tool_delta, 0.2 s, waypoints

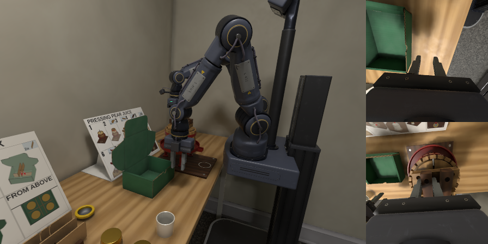R -29 240 994, 1 100 0, 38 0 92, 25. L 0 359 705, 0 100 0, 93 0 -36, 32. Base. Camera 482, 1 24 97, 100 -6 0

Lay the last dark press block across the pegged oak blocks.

R500500500500500500515 L500500500 B500500500
